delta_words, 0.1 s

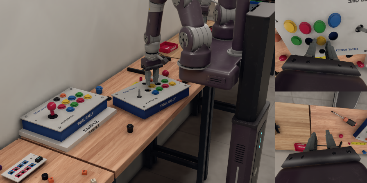R 353 641 2086, 0 100 0, -26 0 -97, 32. L 62 807 1736, 0 100 0, -86 0 -50, 32. Base. Camera 893, 0 44 90, 100 1 0

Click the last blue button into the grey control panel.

R right 1 near 1 tipaway 0 L left 25 up 11 away 4 ccw 3 B500500500
